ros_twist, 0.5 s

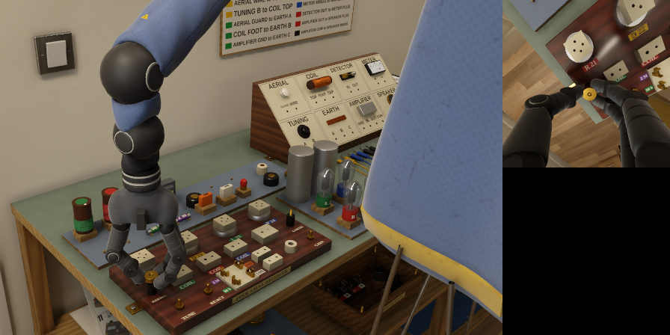R 521 242 65, 0 -1 -100, -61 -79 1, 11, tips 0 -15 176, 15 17 178, -15 21 177. Base. Camera -166 665 670, 65 -62 -44, -68 -73 4

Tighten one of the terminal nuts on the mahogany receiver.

twist: {linear: {x: 0.004, y: -0.008, z: 0.000}, angular: {x: 0.00, y: -0.03, z: -1.87}}
gripper: {position: 0.000}
thumb: {thumb_x: 0.000, thumb_y: 0.000, thumb_z: 0.000}
index: {index_x: 0.000, index_y: 0.000, index_z: 0.000}
middle: {middle_x: 0.000, middle_y: 0.000, middle_z: 0.000}
cmd_vel: {linear: {x: 0.000, y: 0.000}, angular: {z: 0.000}}
